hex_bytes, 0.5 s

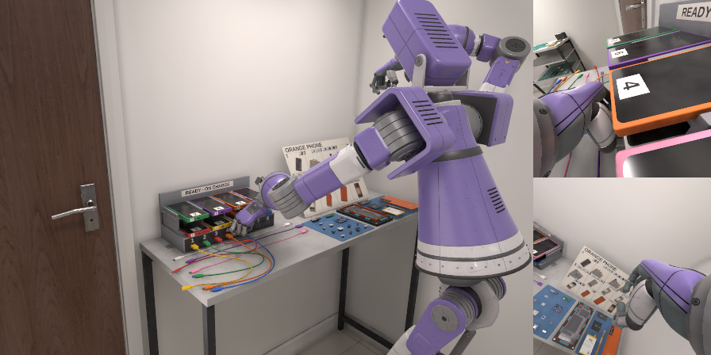R 432 96 1486, 0 100 0, -63 0 77, 11, tips 17 28 106, 17 66 108, 6 43 74, -10 40 66. L -88 563 1271, -25 93 26, 68 -2 73, 5, tips 13 -33 106, 18 -61 109, 7 -45 63, -10 -43 56. Base. Camera 1428, 0 27 96, 100 -1 0

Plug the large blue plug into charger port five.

800800800800800800E0E8008008008008008008008008008008008006B67DF7B87897DC972E637FF81A8008027D77FF800800800800800800800800800
